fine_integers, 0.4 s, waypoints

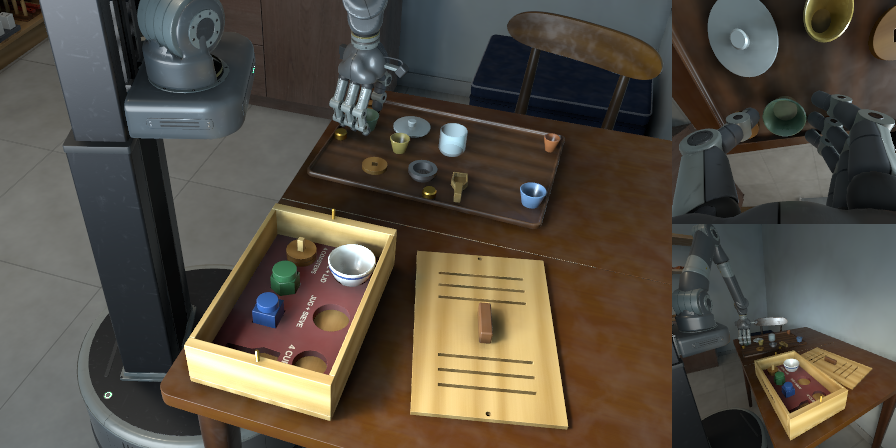R 395 229 44, 4 6 -100, -57 -82 -7, 67, tips 0 -46 176, 30 44 178, 0 44 178, -30 44 178. Base. Camera 357 -1231 936, -1 77 -64, 100 2 1
39480,22914,4439,-29345,9217,-289,6694,0,-4623,17575,3034,4419,17802,0,4400,17813,-3034,4425,17793,0,0,0

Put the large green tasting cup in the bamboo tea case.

39470,22935,4257,-29343,9196,-299,5924,0,-4185,17574,3034,3953,17794,0,3936,17807,-3034,3974,17792,-11,0,-1
